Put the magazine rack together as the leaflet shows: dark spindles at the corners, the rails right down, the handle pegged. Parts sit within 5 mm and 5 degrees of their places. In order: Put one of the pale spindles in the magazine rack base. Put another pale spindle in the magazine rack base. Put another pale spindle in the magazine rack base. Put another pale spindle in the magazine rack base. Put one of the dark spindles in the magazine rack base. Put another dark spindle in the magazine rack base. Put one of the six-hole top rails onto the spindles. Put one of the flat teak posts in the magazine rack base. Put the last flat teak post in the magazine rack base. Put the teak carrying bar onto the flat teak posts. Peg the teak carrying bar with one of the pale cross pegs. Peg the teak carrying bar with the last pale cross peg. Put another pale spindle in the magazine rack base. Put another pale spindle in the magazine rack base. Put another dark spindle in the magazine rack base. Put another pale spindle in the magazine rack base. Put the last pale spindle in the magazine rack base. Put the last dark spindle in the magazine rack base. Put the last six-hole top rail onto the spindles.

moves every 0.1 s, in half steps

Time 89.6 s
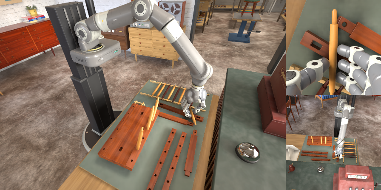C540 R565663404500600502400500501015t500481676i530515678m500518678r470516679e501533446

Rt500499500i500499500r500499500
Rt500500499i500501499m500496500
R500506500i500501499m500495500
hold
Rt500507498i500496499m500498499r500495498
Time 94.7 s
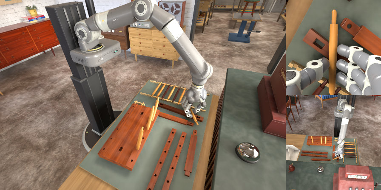C540 R566663404500600500400500491012t500480676i530515679m500516678r470517678e501533447

Rt500514495i500492497m500496498r500493498
R502504501t500524490i500486495m500491496r500487496
R502492501t500530485i500483493m500486495r500483494
R499474502m500486495
R490446503494496498500t500524488i500482493
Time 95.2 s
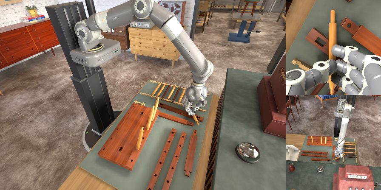C540 R566659404500600500400500490000t500496670i530501673m500513676r470503674e501530448

R483426506488492493500t500514493i500492497
R473412509482488486500t500514493m500486496
R461418506478486485500t500492506i500509506m500499502r500508506e449392542
R473452502484492492500t500494505m500497501r500507506
R493486502494498498500m500496501
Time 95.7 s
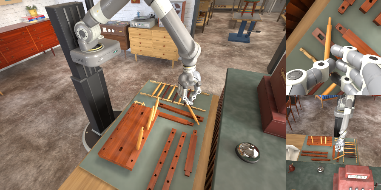C540 R559640405512598485402509481000t500492675i530505677m500514679r470506678e491507457

Rm500494499
R501502498m500493499
Rt500508496i500496498m500494497r500495498
Rt500503499i500499500m500498499r500498500
Rr500499500
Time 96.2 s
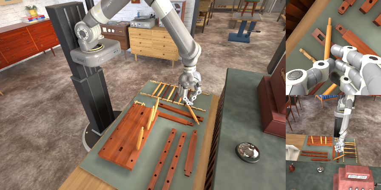C540 R559641405511598485402508481000t500492675i530504677m500512679r470504678e491507458

hold
Rt500501500i500501500r500501500
hold
hold
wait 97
R507492492502500501500
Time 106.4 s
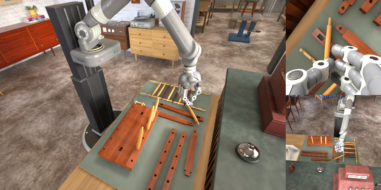C540 R559641405511598485402508481000t500492676i530505677m500512679r470505678e491507458

R517486483506502502500
R532500463512504507500t500497500i500504500m500500499r500504500
R541520449518506509500t500490500i500511500m500505499r500511500
R531546458522504511500t500485500i500515500m500509499r500515500
R513560477522502511500i500512501
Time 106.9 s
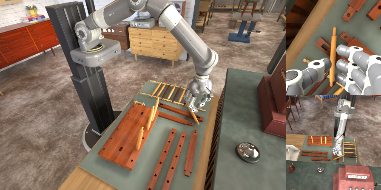C540 R567646396502600500401502485013t500482676i530517677m500518678r470517678e496522446

R504552489516500508500
R504534495509500504500
R503516499
R500504500i500501500
hold
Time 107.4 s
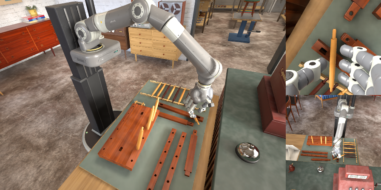C540 R568653395499600506401500485022t500477676i530521678m500521678r470521678e499534440

hold
R500512500
R500526500
R500536500
R501540498
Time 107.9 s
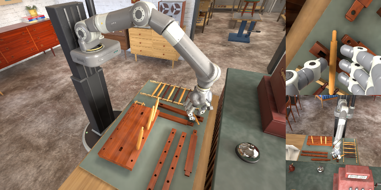C540 R568659395499600506401500485022t500477676i530521678m500521678r470521678e499537439

R501534498
R500522500500498500500t500504500i500496500m500496500r500497500
R499510502i500495500m500495500r500496500
R500504500t500504500i500495500r500496500
R500504500t500504500i500495500m500495500r500496500
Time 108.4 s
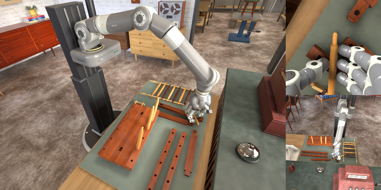C540 R568663395499600506401500485014t500480676i530517678m500517678r470518678e500541439

Rt500504500i500495500m500495500r500496500
Rt500499500i500494500m500499500
Ri500499500m500501500r500496501
Rt500511496i500495498m500494498r500496499
Rt500522490i500490495m500488495r500491496
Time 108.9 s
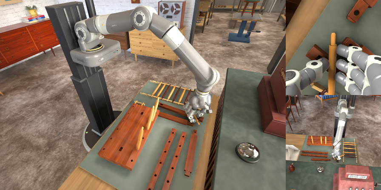C540 R568663395499600507401500484011t500481676i530513678m500514678r470515678e500541439

Rt500530485i500485493m500484493r500486493
R500500500r500487494
R498498499t500528486m500485494
R498494499
R500492500
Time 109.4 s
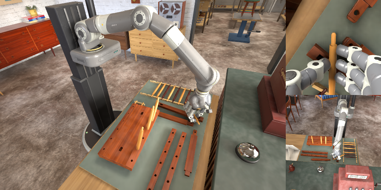C540 R568662395499600506401500485004t500486674i530512677m500512677r470512676e500541439

R500486500
R499490502t500515492i500491496m500490496r500492497
R500496500t500510496i500493498m500492497r500498500
R500496500t500509496i500498500m500488496r500500501
Rt500510495i500499500r500499500
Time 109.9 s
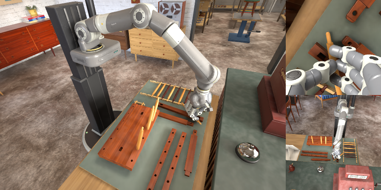C540 R568660395499600506401500485000t500496671i530500673m500513677r470504673e500539439

Rt500495505i500506505m500496501r500504505
hold
Rt500497504m500495500r500502504
Rt500504499i500498500m500494498r500499500
R500500500t500513494i500493497m500489496r500495498
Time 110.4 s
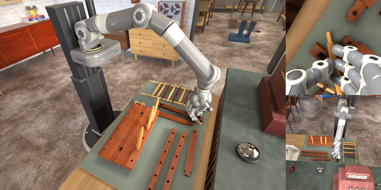C540 R568659395499600506401500485000t500492675i530505678m500511679r470505677e500538439

Rt500507497i500497498m500492497r500498499
Rt500500501i500502500m500495498r500502501
R500498500t500501500i500503501m500494498r500502501
R500488500t500502499
R499478502500498500500
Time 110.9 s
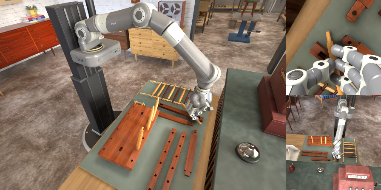C540 R568658395499600506401500484000t500493675i530504677m500512680r470504677e500538439

R496472509498488499500t500503498m500493497
R492472521494478498500t500504498i500499500r500499500
R491476524492474499500t500506498i500498500m500492497
R491482524494474500500t500505498i500499500
R494492515496482500500t500499500i500502501m500496498r500502501
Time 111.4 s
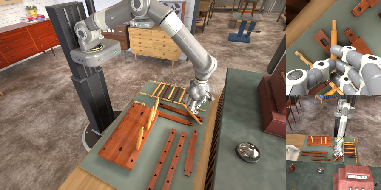C540 R566652400500600501407500464000t500493675i530503677m500511680r470504677e498527444

R499498504
R500500500t500499500
Ri500501500
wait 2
Rt500498501i500505502m500499500r500504502
Rt500480507i500525507m500518505r500524507
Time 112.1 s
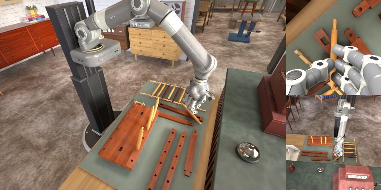C540 R566652400499600500407500463000t500490676i530508679m500512680r470508679e498526445

Rt500454510i500570505m500540507r500570505
Rt500432503i500592491m500563502r500592491
Rt500441498i500584477m500554497r500584477
Rt500457492m500538493r500550477
Rt500476492i500521487m500522493r500523486
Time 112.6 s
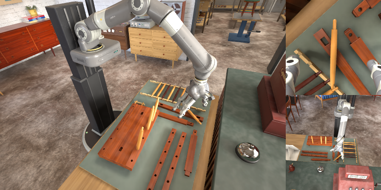C540 R566652400499600500407500463143t500417680i530614665m500582681r470614665e498526445

Rt500487495i500513490r500514489
Rt500493497i500509493
R499498502t500504498m500494499
R498494506t500510499m500488500
R499492508t500510499i500501499m500488500
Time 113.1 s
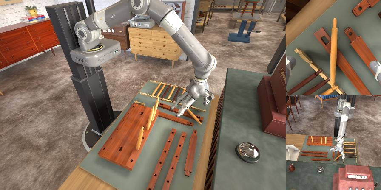C540 R566651401500600500407500463140t500417676i530624658m500580678r470625657e498526445

R501490509499502502500t500510499i500501499m500489499
R499492513t500508500m500489500
R499494519499502504500t500507500m500488500
R498496523497502503500t500506500m500488500
R498498527497502503500t500507500m500488500
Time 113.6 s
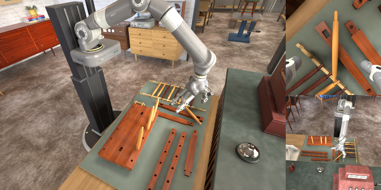C540 R565649406497600499406497465112t500428676i530625657m500562678r470625657e498523449

R498502527497502503500t500508500m500488500
R499508519497502503500t500508499m500488500
R498514512499502504500t500509499m500488497
R498518506t500509500m500488492
R499520502t500509500m500487486
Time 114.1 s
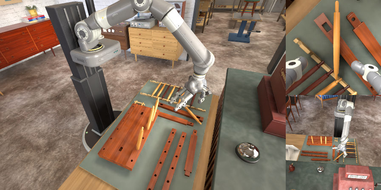C540 R565652410495600497406494467080t500439676i530625657m500542672r470625657e500524453

R501518496t500510500m500488485
R501516487501498498500t500510500m500489490
R502514479503498497500t500510497m500490496
R501510475504498495500t500512490m500494499
R500508472504498495500t500512486m500495500
